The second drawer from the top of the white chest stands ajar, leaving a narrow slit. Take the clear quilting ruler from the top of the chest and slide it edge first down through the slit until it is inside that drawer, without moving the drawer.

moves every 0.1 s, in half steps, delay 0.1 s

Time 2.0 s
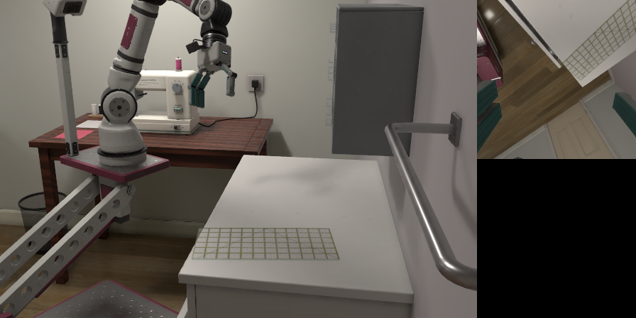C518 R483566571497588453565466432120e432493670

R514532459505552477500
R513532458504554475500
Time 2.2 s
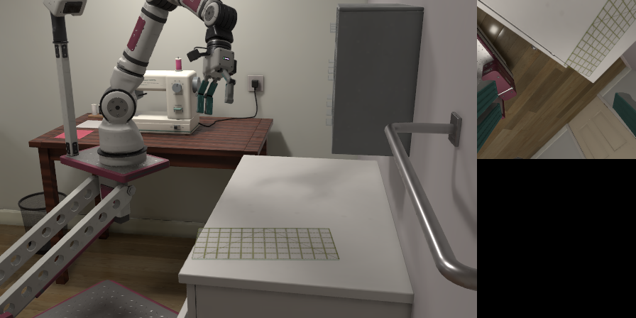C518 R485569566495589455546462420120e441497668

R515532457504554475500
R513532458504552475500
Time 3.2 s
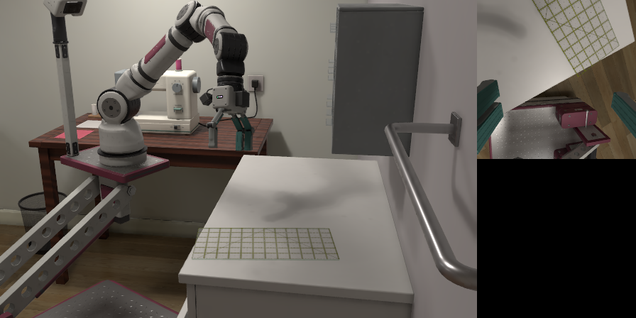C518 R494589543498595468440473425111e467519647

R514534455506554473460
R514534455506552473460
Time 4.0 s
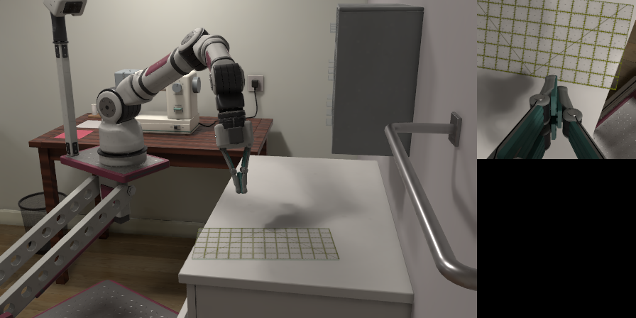C518 R501605523513596475401512493000e471537625

R512534456512550473500
R514536453513550470500
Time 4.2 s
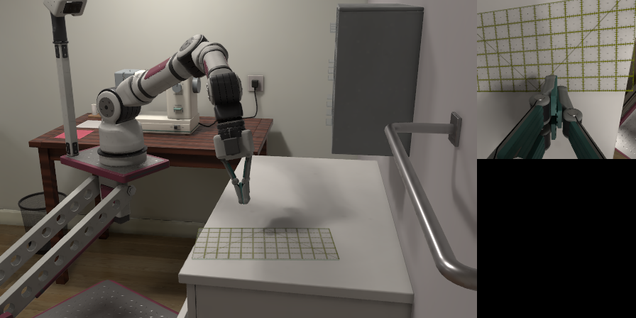C518 R502610519518595476403521512000e471541620

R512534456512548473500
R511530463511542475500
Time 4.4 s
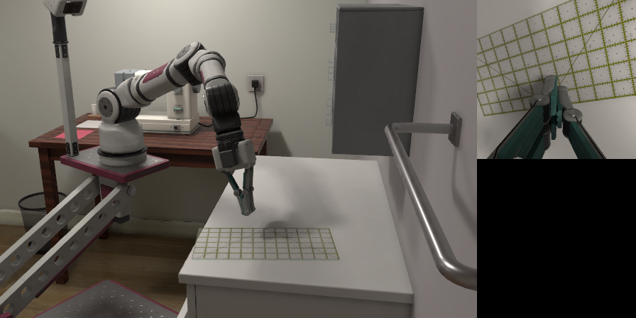C518 R504614513524594477410530532000e469546613

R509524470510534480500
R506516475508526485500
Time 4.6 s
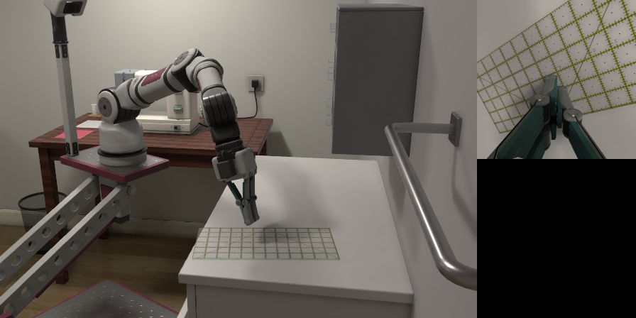C518 R505617509528593477419536546000e467550609

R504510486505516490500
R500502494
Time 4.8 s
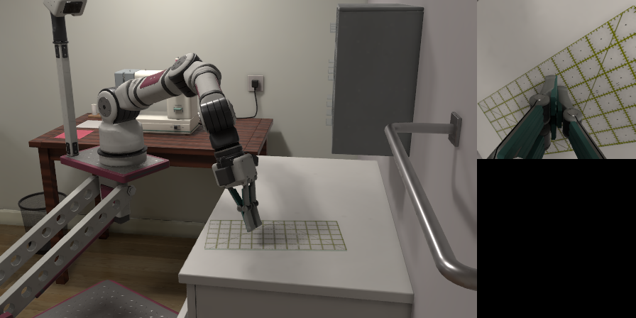C518 R506619507530593477425538554000e466553606

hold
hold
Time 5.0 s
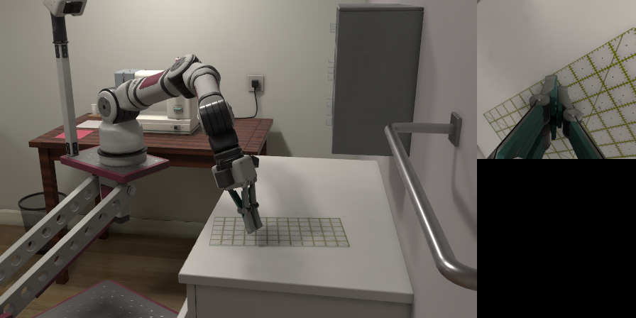C518 R506620507531592477426539555000e465553605

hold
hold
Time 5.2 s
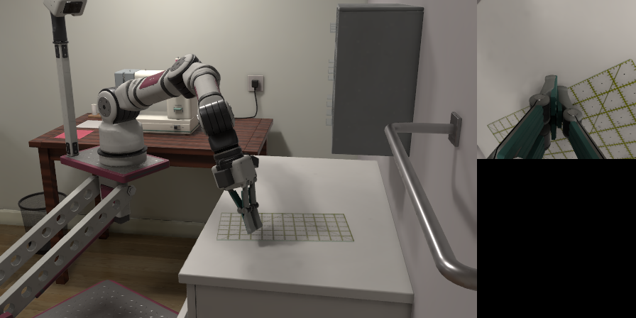C518 R506620507531592477426539555000e465553605

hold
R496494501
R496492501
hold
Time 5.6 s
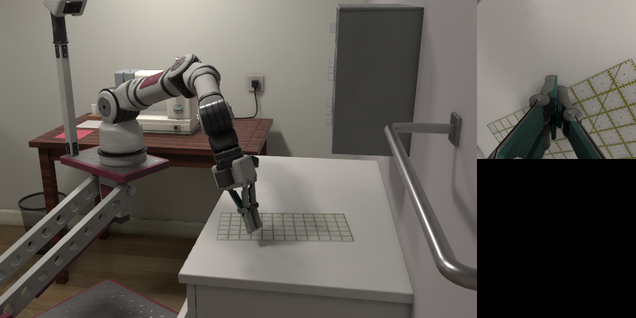C518 R506619507531592477426539555000e465553605

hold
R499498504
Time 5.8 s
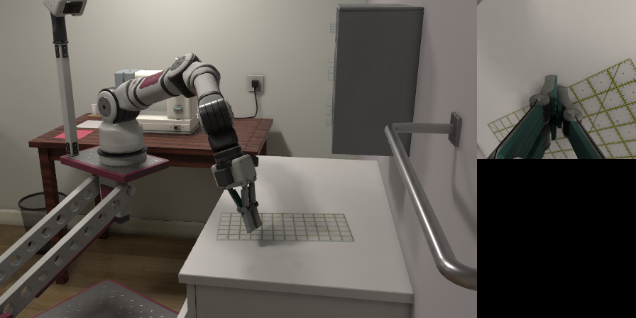C518 R506619507531592477426539555000e465553605

R507500521500498500500
R517504539500494500500
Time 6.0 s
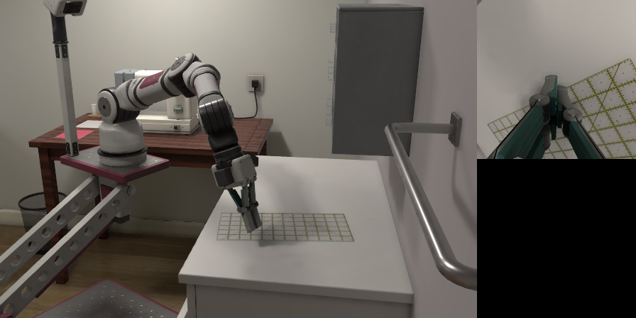C518 R506619507531592477426539555000e466553606

R522504552500492500500
R523506556500492500500e528480545
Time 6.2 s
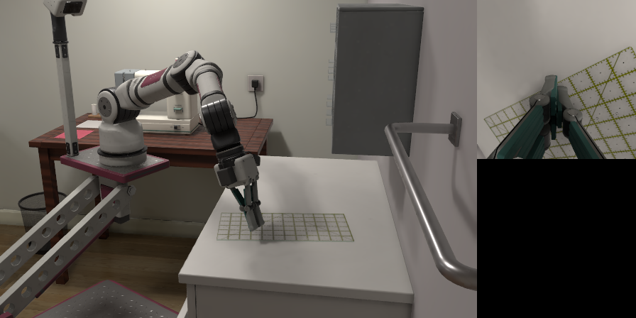C518 R508620511531592478425539553000e468551609

R524506553500492500500e525484542
R518508540500494500500e517490532
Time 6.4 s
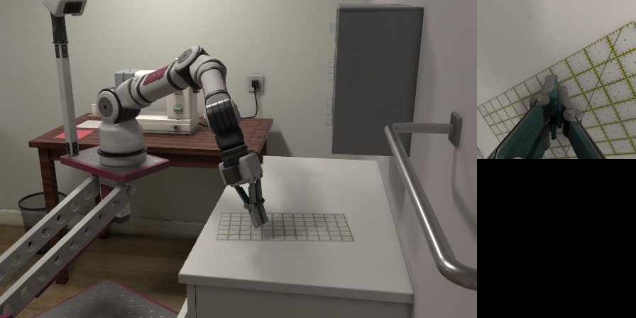C518 R510621516532592478424539552000e471548614

R512510530
R506512517
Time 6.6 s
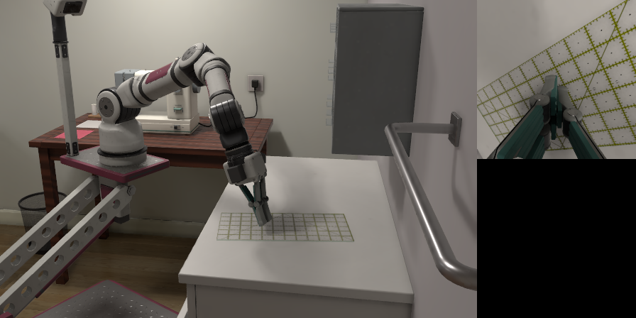C518 R513622522533592479422539549000e473547618

R501516508
R494518502
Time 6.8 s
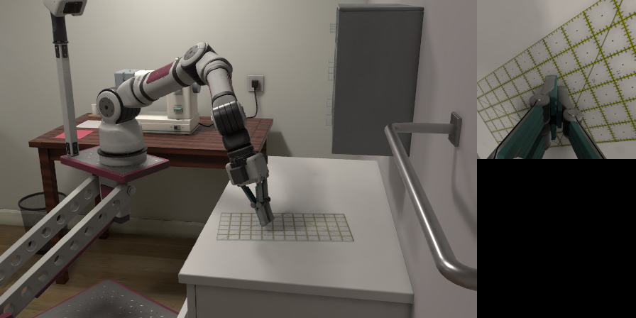C518 R514624524533592479422539549000e474547619

R477510493
R455508486
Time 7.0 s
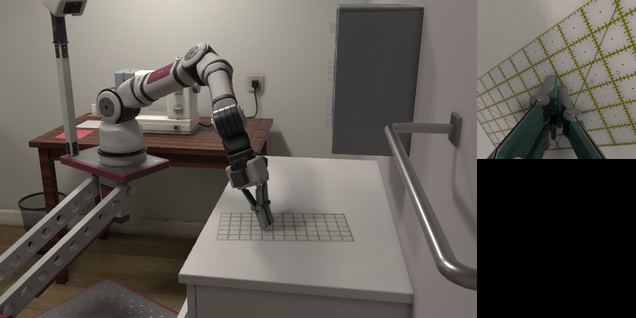C518 R514625524533592479422539549000e474547619

R439506481
R432506479
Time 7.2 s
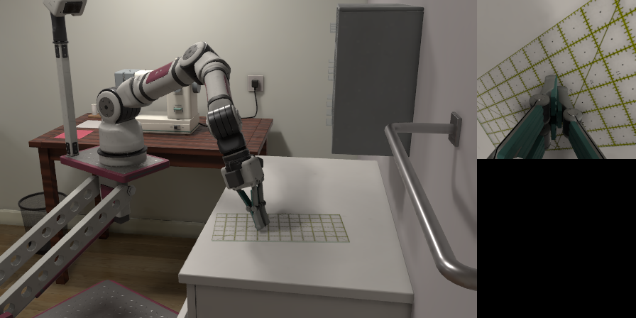C518 R510626523533592479422539548000e472546618

R431506477
R430506475
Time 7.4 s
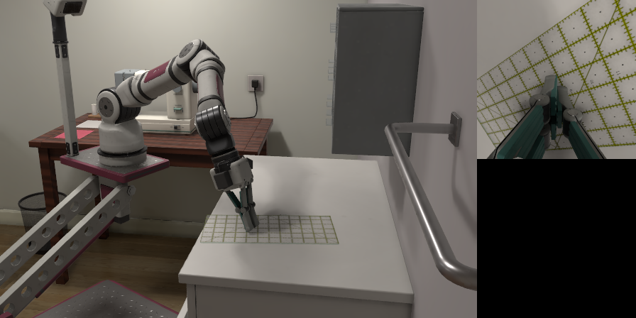C518 R504626521534592479422540548000e470544616

R438506479
R448502484e486500484
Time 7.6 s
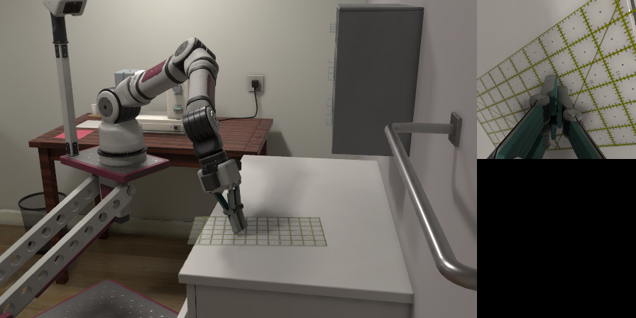C518 R497626518534592479422540548000e467543614

R468482492499500498500e491492497
R484460501496500495500
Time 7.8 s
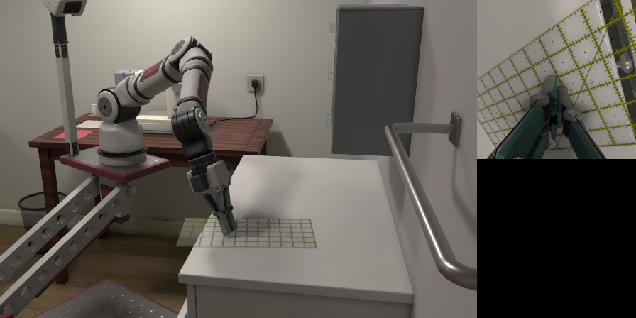C518 R492626516534592479422540548000e466542612

R481452513489502487500
R467462526485504480500
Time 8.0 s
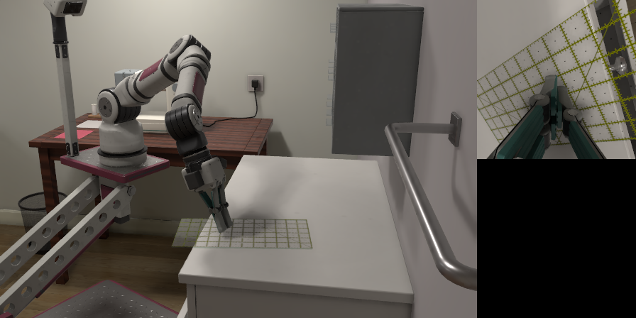C518 R490622516535591478423542548000e464540613

R454478539481506475500
R448490547480506471500e455426530
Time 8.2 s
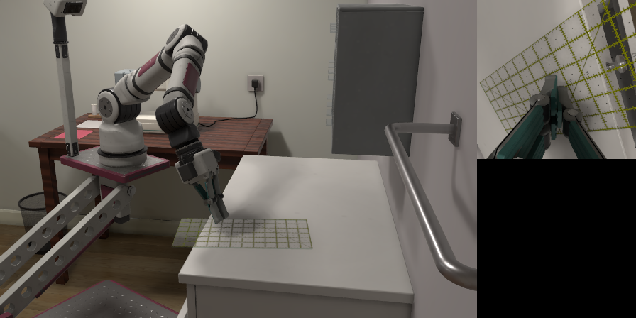C518 R486618519542586472427550546000e462532617

R445494550480506471500e455440522
R441496551478506472532e458454514
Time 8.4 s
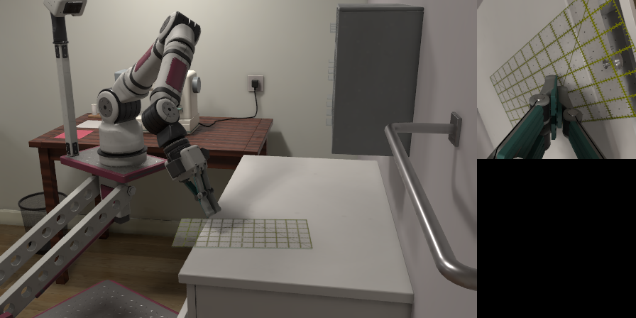C518 R481617524550579465434561544000e457524620

R445498550478504472500e470474504
R446496548477506470500
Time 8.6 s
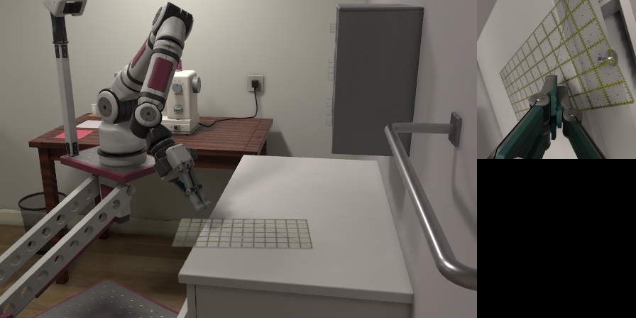C518 R475617529557570457442572540000e452518622

R448496547477506470500
R448498547477506470500
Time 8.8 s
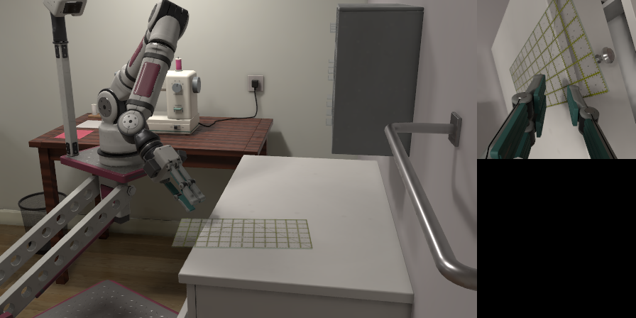C518 R470617535563559450452581534032e450517622

R453504541477504470500
R458512537476504468500
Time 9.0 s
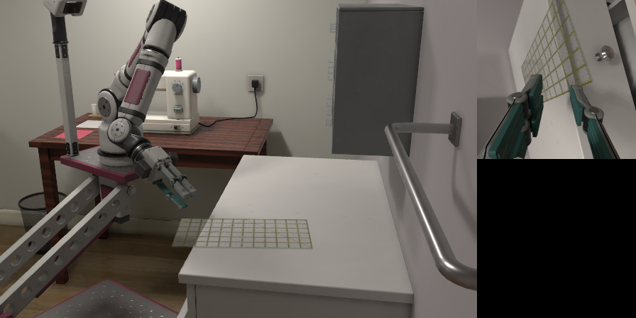C518 R464617540568547444462588528032e449518620

R474532523477504470500
R487550511479504469500
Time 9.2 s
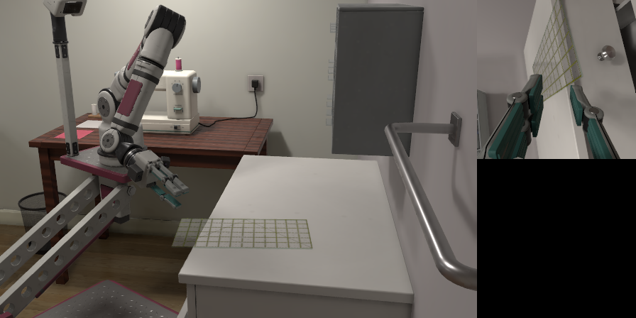C518 R460618544571534439473594520032e449523613

R495550504483504474500e494594420
R498538501488502483500e475562439
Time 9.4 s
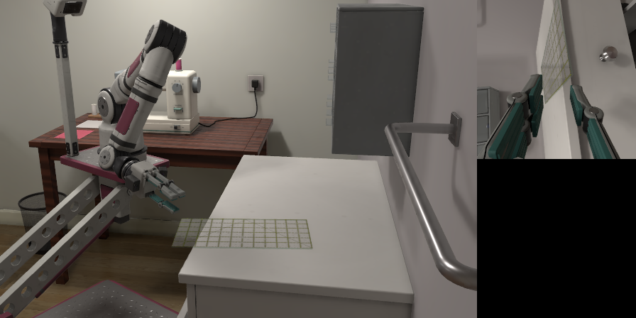C518 R458623546573520435484598513032e450534604

R500520500493500492500e480532465
R500504500499500496500
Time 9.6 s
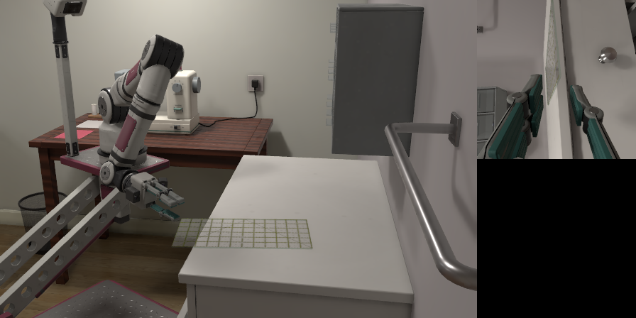C518 R458628546573512433490599508032e447541597

hold
hold
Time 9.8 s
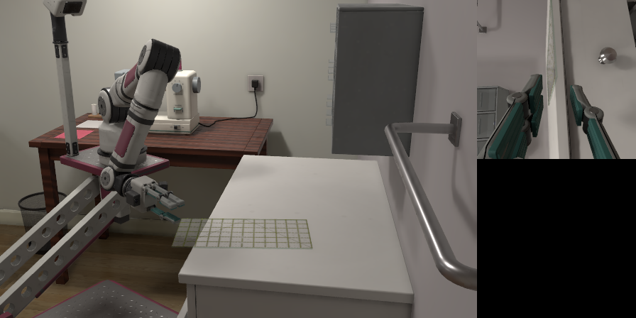C518 R458629546573510433492599507032e446542596

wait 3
R499500498
hold
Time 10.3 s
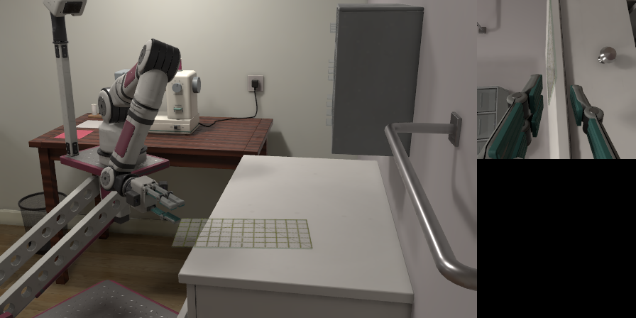C518 R458629546573511433492599507032e446542596

R498498501
hold
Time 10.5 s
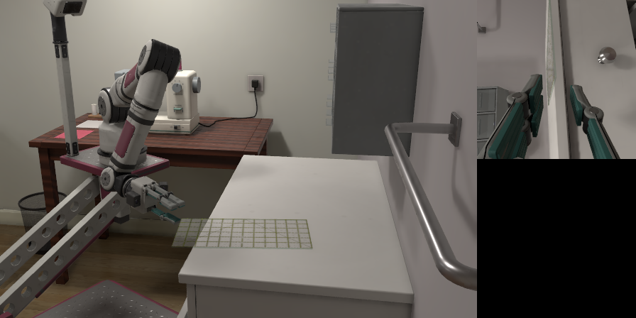C518 R458629546573511433492599507032e446542596

hold
R512498485497500497500e489502491
R528500471494500494500e475504483
